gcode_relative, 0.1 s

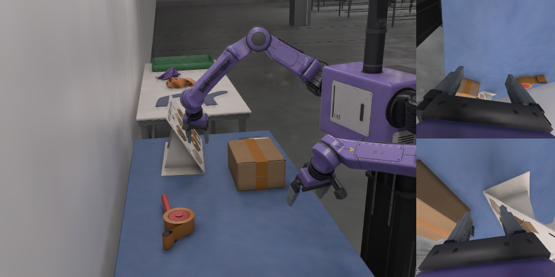R 496 -487 182, -19 -28 -94, 84 -55 0, 62. L 396 153 197, 0 -50 -87, 100 1 0, 94. Base. Camera 1068 1130 822, -33 -88 -35, -93 37 -4

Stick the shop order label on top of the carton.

T2 G91 G1 X0.3 Y-0.4 Z0.4
M100 (base) 0.2 0.0 -3.5
